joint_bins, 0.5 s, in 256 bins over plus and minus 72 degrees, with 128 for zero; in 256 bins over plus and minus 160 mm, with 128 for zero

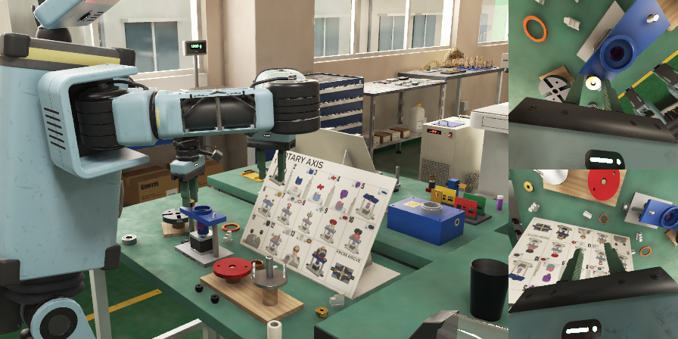R joints 103 43 -95 104 91 -86 37, 453 -202 258, 1 0 -100, -42 91 0, 40. L joints 93 23 -102 107 79 -78 -157, 376 56 144, 0 0 -100, -90 -44 0, 33. Torso joints 507. Base. Camera -389 -1135 643, 62 73 -28, 76 -65 -2

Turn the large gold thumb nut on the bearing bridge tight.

128 128 128 128 128 128 128 93 124 129 132 128 125 124 183 76 128 128 128 128
